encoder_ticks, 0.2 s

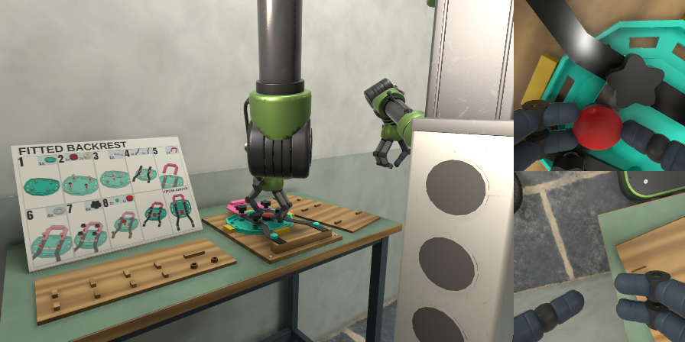R joints 29 -15 128 -37 -95 -120, 307 -426 167, 0 0 -100, 15 99 0, 23, tips 0 -20 129, 12 20 131, -12 20 131. L joints -44 4 87 -38 -77 -108, 439 -34 37, 0 0 -100, 91 41 0, 30, tips 0 24 129, 12 -23 130, -12 -23 130. Torso joints 741. Base. Camera -286 511 355, 81 -56 -19, -57 -82 0
2382,1881,3504,1624,967,679,23,0,-20,129,12,20,131,-12,20,131,1547,2096,3038,1617,1171,823,30,0,24,129,12,-23,130,-12,-23,130,741,0,0,2048

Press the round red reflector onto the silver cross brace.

2382,1881,3504,1624,966,679,23,0,-20,129,12,19,131,-12,19,131,1547,2096,3038,1617,1171,823,34,0,27,129,12,-25,130,-12,-25,130,741,0,0,2048
